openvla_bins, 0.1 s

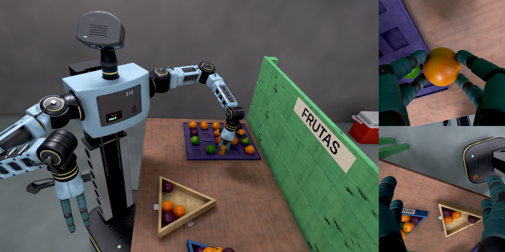R -323 230 673, -8 81 58, -44 -55 71, 112, tips 19 -66 131, 19 66 131, -19 66 131, -19 -66 131. L 178 117 1234, -18 80 58, -30 51 -80, 36, tips 19 26 130, 19 -26 130, -19 -27 131, -19 26 131. Base. Camera 928, 8 -81 -58

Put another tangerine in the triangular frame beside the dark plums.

128 128 128 128 128 128 255 128 128 128 128 128 128 128 128 128 128 128 128 114 134 116 126 136 138 47 128 128 128 128 128 128 128 128 128 128 128 128 128 128 128
